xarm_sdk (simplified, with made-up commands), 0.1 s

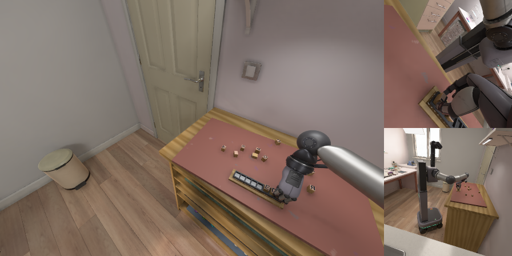R 334 -301 913, 16 -4 -99, -82 54 -16, 10, tips 12 23 105, 13 53 106, 5 36 61, -8 34 54. Base. Head 0 40. Camera 135 -2 1373, 76 0 -64, 0 -100 0
arm.set_servo_cartesian([334.4, -300.6, 912.8, -170.8, 3.0, -122.9])
arm.set_gripper_position(100)
arm.move_thumb(12.2, 22.8, 104.9)
arm.move_index(12.6, 53.5, 105.6)
arm.move_middle(5.5, 36.3, 60.8)
arm.move_ring(-8.3, 34.2, 53.8)
base.move(0.0, 0.0, 0.0)
head.move(0.0, 40.1)

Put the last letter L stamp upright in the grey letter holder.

arm.set_servo_cartesian([334.7, -299.6, 911.0, -169.6, 0.6, -123.2])
arm.set_gripper_position(76)
arm.move_thumb(11.9, 24.3, 104.7)
arm.move_index(12.7, 52.2, 105.3)
arm.move_middle(5.4, 36.4, 61.0)
arm.move_ring(-8.3, 34.2, 53.2)
head.move(0.1, 40.1)
